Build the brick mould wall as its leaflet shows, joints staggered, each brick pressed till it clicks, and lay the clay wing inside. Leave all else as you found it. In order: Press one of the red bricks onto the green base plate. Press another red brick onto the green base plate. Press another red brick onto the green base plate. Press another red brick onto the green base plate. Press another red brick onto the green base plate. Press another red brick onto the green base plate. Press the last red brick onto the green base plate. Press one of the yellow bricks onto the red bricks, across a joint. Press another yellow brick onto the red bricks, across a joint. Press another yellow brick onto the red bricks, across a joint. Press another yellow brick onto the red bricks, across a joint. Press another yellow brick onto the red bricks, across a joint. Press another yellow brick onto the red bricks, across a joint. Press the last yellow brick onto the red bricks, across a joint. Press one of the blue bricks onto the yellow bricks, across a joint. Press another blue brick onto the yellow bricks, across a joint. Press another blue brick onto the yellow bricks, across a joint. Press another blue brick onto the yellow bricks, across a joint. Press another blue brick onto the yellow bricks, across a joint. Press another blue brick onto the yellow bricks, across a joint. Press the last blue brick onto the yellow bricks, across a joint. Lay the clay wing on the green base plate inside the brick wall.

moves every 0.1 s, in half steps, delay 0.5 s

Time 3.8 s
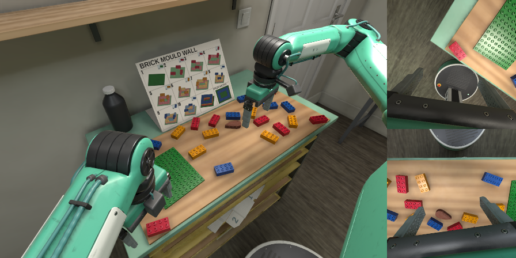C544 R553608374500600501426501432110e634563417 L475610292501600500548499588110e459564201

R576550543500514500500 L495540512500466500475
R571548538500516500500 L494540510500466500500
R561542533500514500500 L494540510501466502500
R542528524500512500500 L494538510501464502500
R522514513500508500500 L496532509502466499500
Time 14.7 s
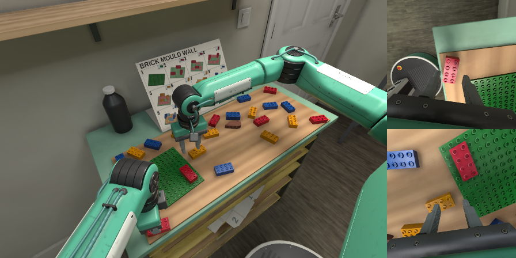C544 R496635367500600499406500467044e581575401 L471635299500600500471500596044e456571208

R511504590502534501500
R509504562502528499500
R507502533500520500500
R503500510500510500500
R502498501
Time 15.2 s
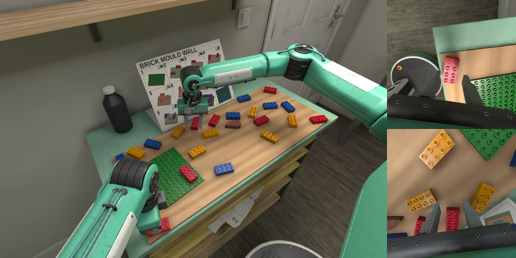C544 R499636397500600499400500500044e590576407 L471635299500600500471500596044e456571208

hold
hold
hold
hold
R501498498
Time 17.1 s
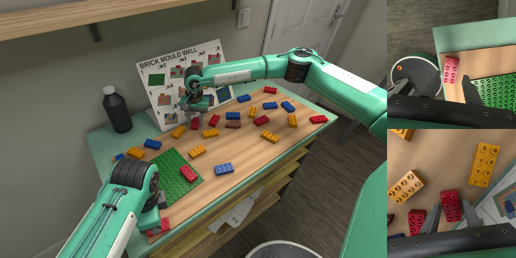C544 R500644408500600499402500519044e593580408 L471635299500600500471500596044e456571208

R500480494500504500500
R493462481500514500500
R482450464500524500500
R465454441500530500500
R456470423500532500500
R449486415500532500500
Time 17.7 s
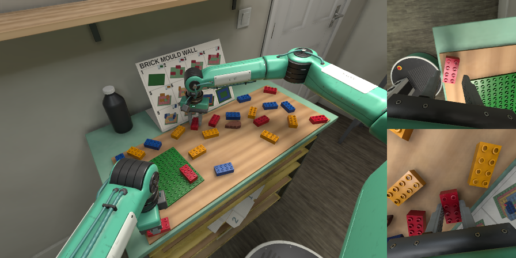C544 R500644408500600500402500519030e593579408 L471635299500600500471500596044e456571208

R449494413500532500500
R450498410498532501500
R451498412499534502500
R451504414501534502500
R452510418500532500500
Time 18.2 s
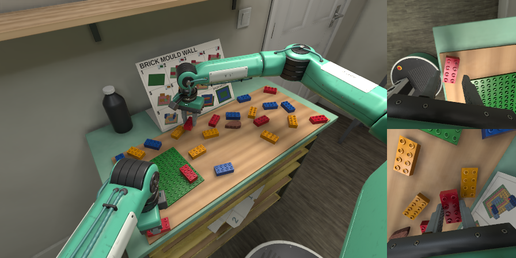C544 R493635396500600500408500539030e586575404 L471635299500600500471500596044e456571208

R463520434500530500500
R474526453501528502500e463510465
R489522476501518502500
R497512490498508501500
hold
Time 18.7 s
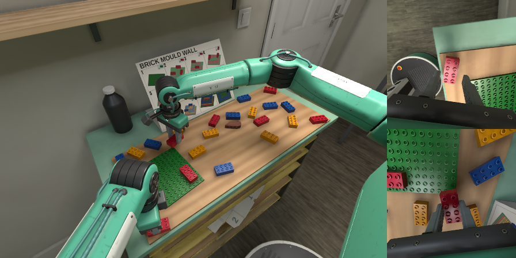C544 R479634373500600500424500565030e570575393 L471635299500600500471500596044e456571208

hold
hold
hold
hold
R504498501
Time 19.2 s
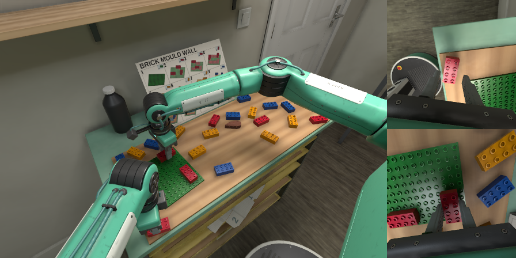C544 R472640362500600500438500579030e562577385 L471635299500600500471500596044e456571208

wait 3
R504502501502500499500 L504506499500498500500
R504506501 L506514498
R504508501 L506524498499498502500
R504510501 L506530498499498502500e498504507
R504522501 L506532500
R504534499 L502528501
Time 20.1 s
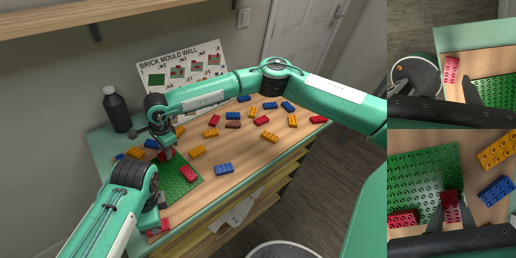C544 R473640363500600500438500579030e562577385 L471636299500600500470500595044e456571208

R504538499500500500500 L501522502
L499514502500500500476
R504520501 L499508502
R504504501
R504500499
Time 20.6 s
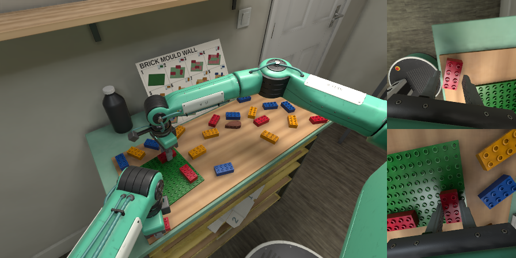C544 R473642363500600501438499579030e562578385 L472643299499600500469500595044e456572209

hold
hold
hold
hold
R504500501499500498514
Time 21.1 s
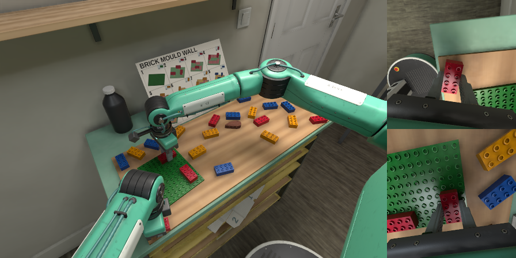C544 R473643363499600501438499579030e563579385 L472645299499600500469500595030e456574210

R502498501
hold
R502496499
R504490499 L502498499
R504480499500500500494 L502494501500504500500
R504468501 L501486510500514500500
R509460502 L499478519500526500500
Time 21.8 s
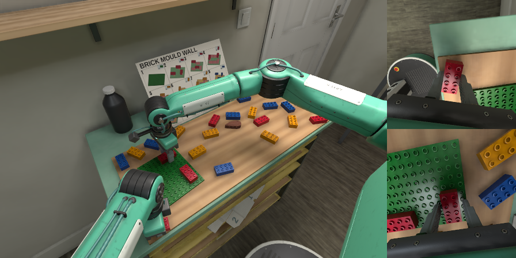C544 R473643363500600501439500579044e563579385 L471645299499600500469500595030e456574210

R524468510501502502500 L498474532500534500500
R543484519 L497474542500536500500
R569496533500504500500 L497476549500538500500
R590498541498504499500 L495476549500538500500e499486548
R602498544498504499500 L494482547500538500500
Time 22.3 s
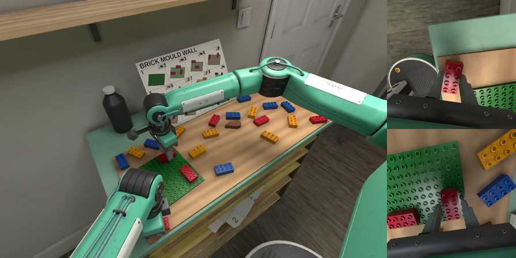C544 R473639363501600501438500579038e563577385 L471644300499600500473500596030e456573210

R604500546500504500500 L494486547501536502500
R604502546500506500500 L494494547500536500500
R604500546e593494549 L493498550500538500500
R605500548499504498500e597492543 L493500550500538500500
R605500548499504498500 L493498548501538502500
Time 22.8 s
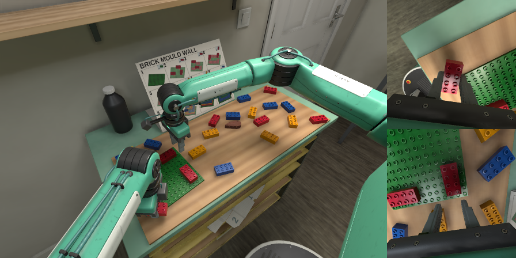C544 R486635369500600501440499580038e575573396 L469638310500600500506500600030e455571220

R604502546499506498500 L494498547501538502500
R602500546 L494498547500536500500
R602500546500504500500 L494500545500536500500
R602500546500504500500 L493500543500536500500
R602500544499504498500 L493506535501536502500e507506540
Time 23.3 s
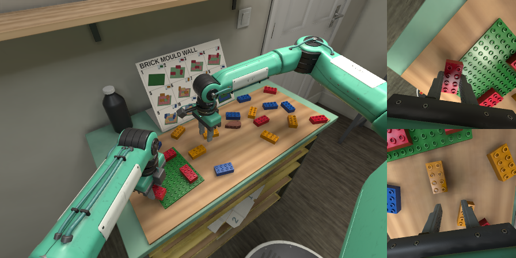C544 R512636381500600501444499583038e600571411 L467637323500600500539500592030e455570232

R602500546499504498500 L497514526500532500500e506506528
R602502544500506500500 L499514513502520499500
R600502545500506500500e603510490 L501508502502510499500
R592500541e596508486 L499502498
R580498534500504500500e581510484
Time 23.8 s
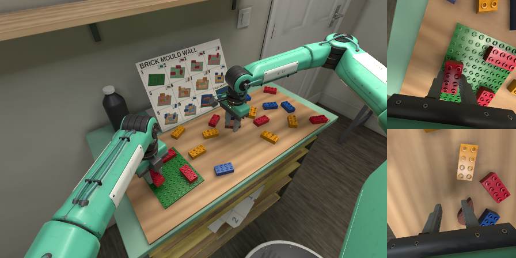C544 R542636395499600501447499585038e634574418 L465637337500600499570501571030e457572246

R554500522
R528498513499502498500
R509498504
hold
hold
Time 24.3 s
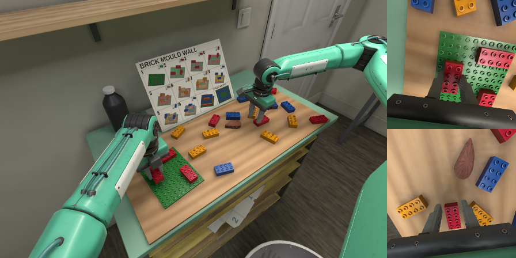C544 R567637407499600500451499587038e662576416 L464640339500600500579500561030e457573248

hold
R501498498
hold
R499498496
hold
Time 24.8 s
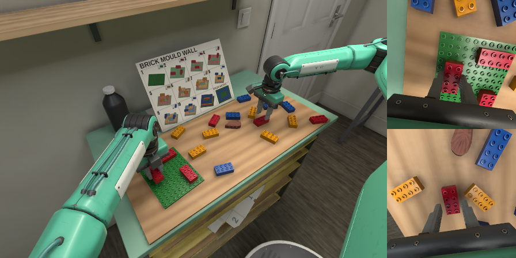C544 R573637410500600500452500588038e666577415 L464640339500600500579500561030e457573248

R499498496
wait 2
L497508497500498500500
R499500498 L494514493
R499510498 L496516495501498502500
R501522498 L499512496
R501528498 L501522498
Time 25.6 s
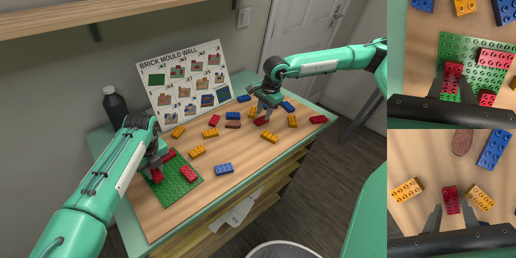C544 R573637409500600500452500588038e665577415 L464640339500600500579500561030e457573248

R501528498 L501534498
R499520498 L499540498499500498500
R498512501500500500482
L499524496
R496502501 L501506496
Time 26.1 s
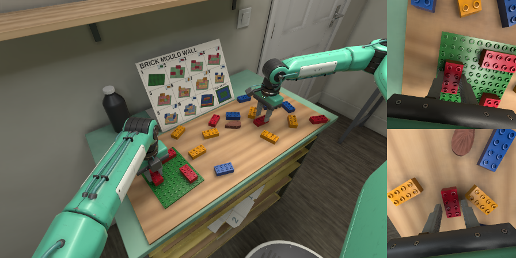C544 R573640409500600500452500588038e665578415 L463643339499600500578501562030e457574248

L501502498
L501502498
hold
hold
hold
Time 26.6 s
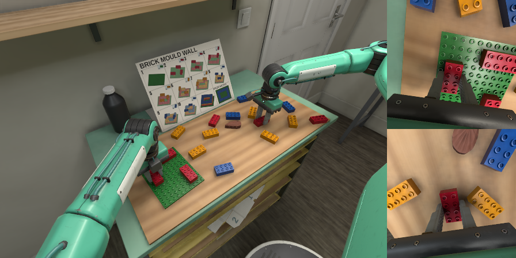C544 R573644409500600500452500588030e665579415 L463644339499600501578500562030e457576248

hold
L501500496499500498514
hold
L501498498
L502496499
R499492496500502500500 L502488499
R496480495500504500500 L499476498
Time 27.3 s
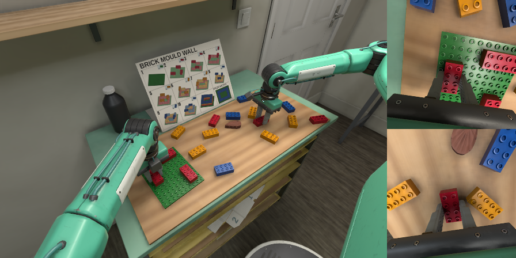C544 R573644409500600500452500588030e665579415 L463644339499600501578500563031e457575247

R481460484500516500500 L493456498
R461444473500528500500 L482438497e504470499
R437444459502534499500e427466514 L460432497e505466496
R417456448500536500500e406462514 L435436497
R407476441500538500500e391474512 L412454497
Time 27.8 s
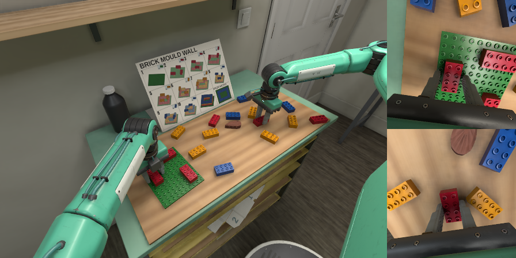C544 R573644409500600500453500588030e665579415 L463642339500600500578500563044e457575247

R405490441500540500500e388482506 L404476498
R407498441500540500500 L402490498
R407498441500538500500 L402496498
R407498441500538500500 L401496496
R405498441501538502500 L404498498
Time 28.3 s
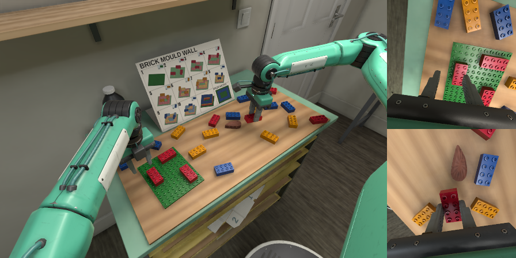C544 R555632399500600500481500598030e646572418 L450627339500600501578500563044e457568246

R405500441501540502500e391490474 L410498498
R407500441500540500500 L423498499499500502500
R407498443500538500500 L448498498
R407498441501538502500 L473500499
R407498443501538502500
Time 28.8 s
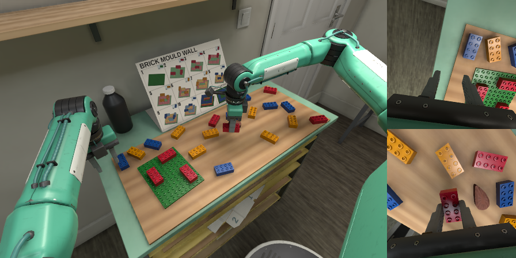C544 R533631385501600500513500599030e622569417 L426625338501600500578499563044e458570250

R407498441501538502500
R407500443501540502500 L502496499
R412504446501540502500
R430512457501536502500
R452518470501532502500
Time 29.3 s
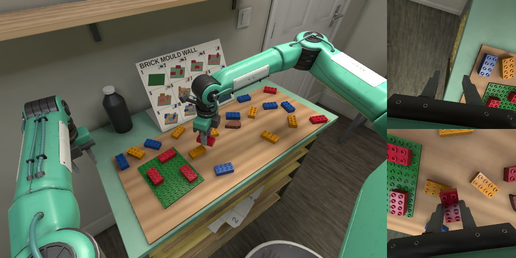C544 R507632370500600500547500588030e595567408 L411626338500600500578500563044e460572259

R475516486501520502500
R493510496500510500500e486502487
Re495502495
hold
hold
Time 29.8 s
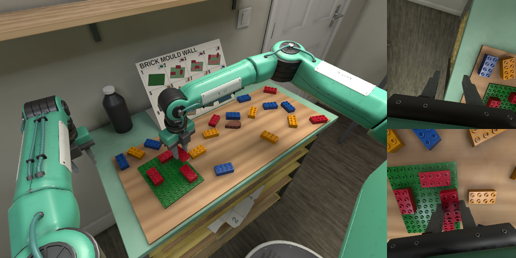C544 R485634357500600500574500567030e572568393 L411626338500600500578500562044e460572259

L504498499
hold
hold
R504498501 L504496501
R505498503 L506496500
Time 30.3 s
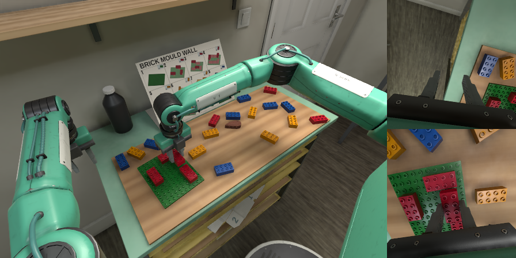C544 R483636355500600500579500561030e568569390 L411626338500600500578501563044e460572259

hold
R504498501
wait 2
R504502499496500499500
R505504496493498496500
R506506498495498495500
R504508499
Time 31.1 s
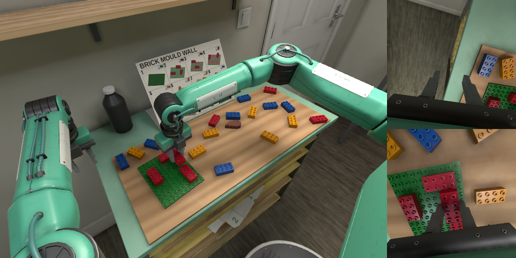C544 R483636356500600500579500562030e569569390 L411625338500600500578501563044e460572259

hold
R501502502
R502502501505500505500
R504506499508500508500
R504502499508500506500
hold
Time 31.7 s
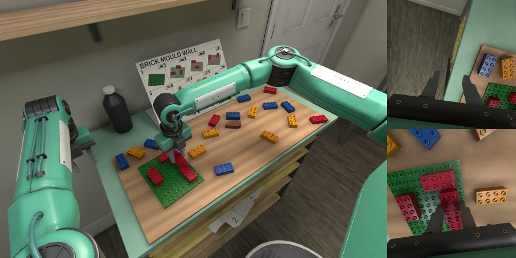C544 R484638355503600497578500562030e568571390 L411625338500600500578501563044e460572259

hold
hold
R502508499
R502514499
R504516499
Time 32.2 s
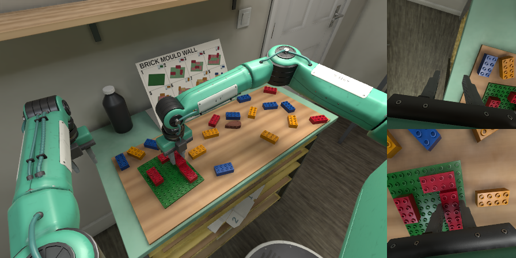C544 R483639356499600501578500562030e569570391 L411625338500600500578501563044e460572259

R504512501
R502522501
R502534501
R502540501
R502538501
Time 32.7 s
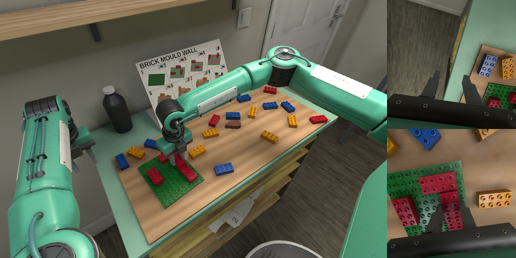C544 R483641356499600502578499562030e568571390 L411625338500600500578501563044e460572259

R502520501
R502504501
R502502501
hold
hold
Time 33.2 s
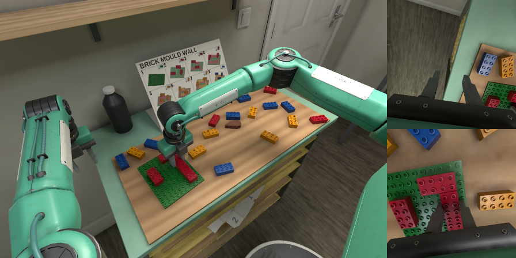C544 R483642355498600502578500562030e568573390 L412625338499600500578501562044e460572259

hold
R506516498497500497500
R506528498
R506534498495500495500
hold
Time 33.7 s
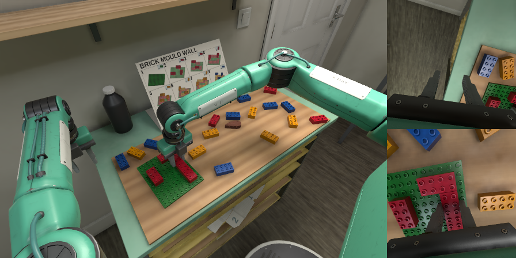C544 R483642356498600502578500562030e568572391 L411626338500600500578501563044e460572259

R506520498499500496500
R506504498502500499500
R506500498
L504494499
hold
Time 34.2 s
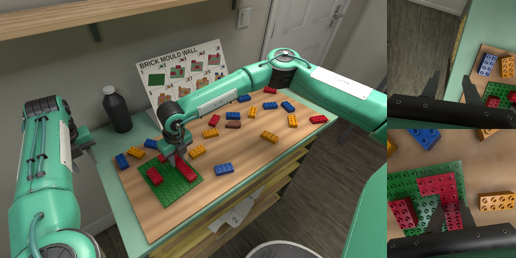C544 R483643356499600501578500562030e568573390 L412625338499600500578501562044e460572259

hold
hold
R502498501502500499514
hold
hold
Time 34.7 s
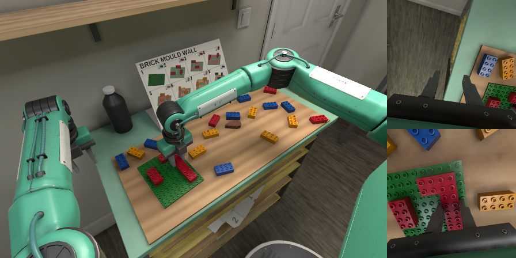C544 R483643356499600501578500562030e568573391 L411625338500600500578501563044e460572259

R502496499
R502490499
R502482499
R504468501
R507460504500498500500
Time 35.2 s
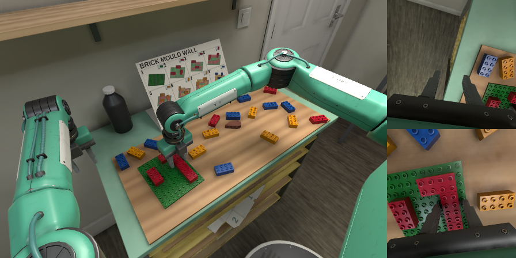C544 R483643356500600501578499562044e568573391 L411625338500600500578501563044e460572259

R521470515500496500500
R536486532500492500500
R557494555498492501500
R574496571498490501500e573494554
R584500578500490500500
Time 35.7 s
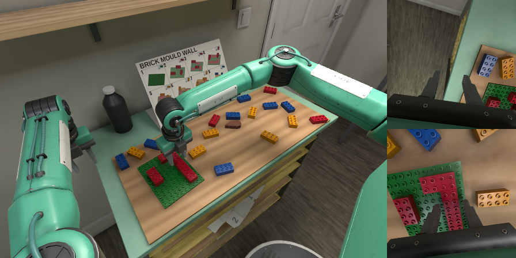C544 R483638356500600502578499562044e569571390 L411625338500600500578501563044e460572259

R586500578500490500500
R586500578500490500500
R585500580500490500500
R585500580499490498500
R584500578499490498500
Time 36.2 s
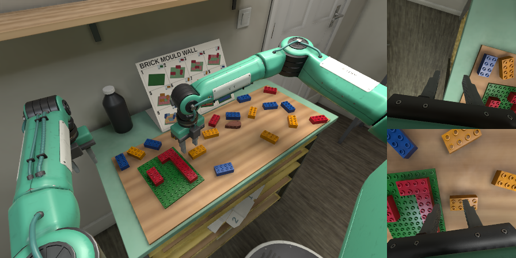C544 R496635368499600501573500568044e580568399 L411625338500600500578501562044e460572259

R584500576500490500500e588506525
R584500578500492500500e591504520
R584498578500490500500e587506515
R584500578499490498500
R582500579500490500500
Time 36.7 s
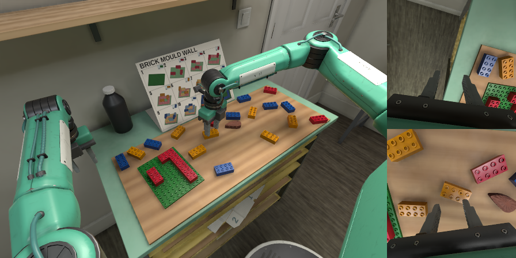C544 R518636389499600501567500574044e605569412 L412625338500600500578501563044e460572259

R582500579502490499500
R584500578502490499500
R584500576500492500500
R582500579500492500500e569510493
R582500579499490498500e560508492
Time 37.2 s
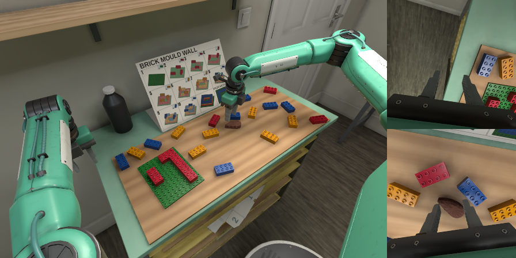C544 R542636412499600500559501581044e635571418 L412625338500600500578501563044e460572259

R582498577501490498500e557508490
R584498576502490499500e553512489
R582498577502490499500e547510489
R582500579500490500500e540512489
R582498579500490500500e536506488
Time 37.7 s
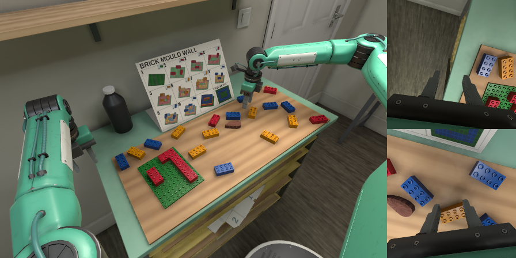C544 R562637431499600500553500585044e652574417 L412625338500600500578501563044e460572259

R583498574502490499500 Le505500509
R576498570502490499500
R567498560501492498500
R544500540499494498500
R522498519500494500500
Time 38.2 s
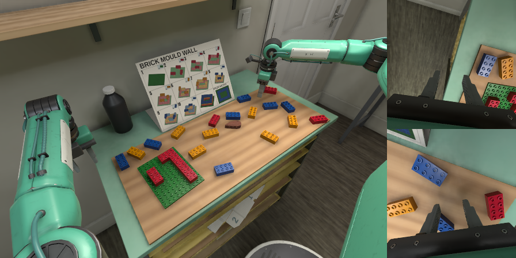C544 R583637453499600500545501589044e667577414 L412625338499600499578501563044e460572259

R508496506
R502496499
hold
hold
hold
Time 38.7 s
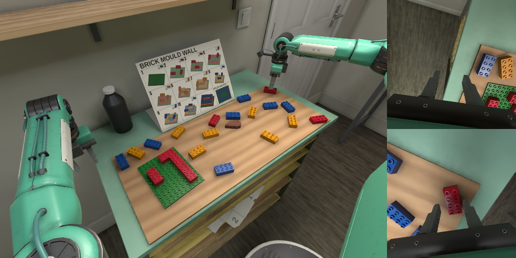C544 R600637468500600499537501593044e674578412 L412625339499600499578501562044e461572259

hold
R496496495
hold
R496496495
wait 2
R501500498
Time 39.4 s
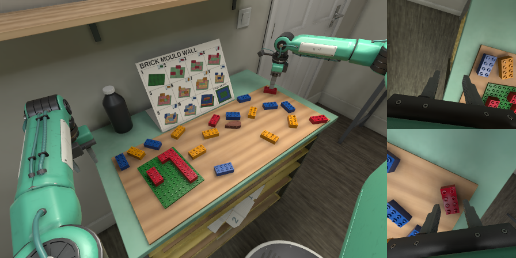C544 R600637468500600500537500593044e674578412 L412625338500600499578501563044e461572259

R501510498
R501520498
R499528498
R499528498
R499518496
R501508496502500499476
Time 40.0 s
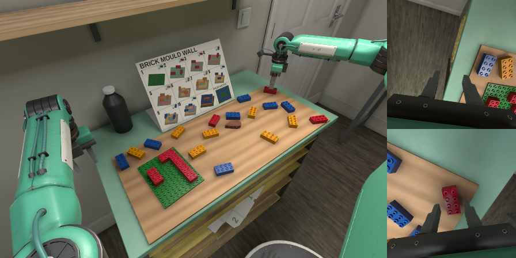C544 R599638468500600500537500593044e674578412 L412625338499600499578501563044e461572259

R501502498
R501500498
hold
hold
R499492496
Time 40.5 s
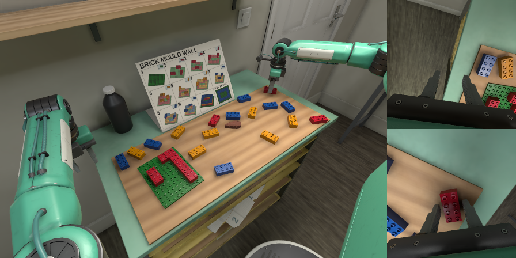C544 R599644468500600500537500593044e673580412 L412625339500600499578501563044e461572259

R496480493
R484458481500502500500
R471444464500506500500
R450446441500508500500
R435460425500508500500
R427478417498508501500e464486512
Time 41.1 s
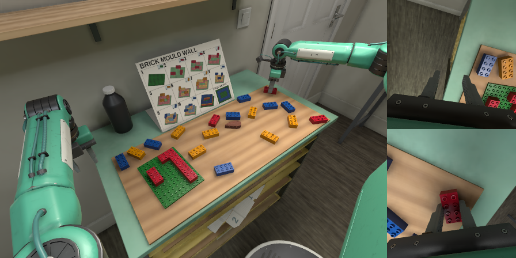C544 R599643468500600500537500593030e674580412 L412625339499600499578501563044e461572259

R424490415498508501500e458486514
R424496413498508501500e456484512
R426500413500510500500
R426498415500510500500
R426496415500508500500
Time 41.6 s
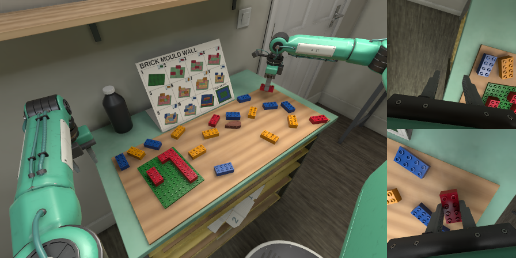C544 R588633455500600501542499591030e672577413 L412625338500600499578501563044e460572259

R426498413498508501500
R426498413498508501500e430486511
R424498415500508500500e424484509
R426498415500508500500e421484506
R426498415500508500500e418488502
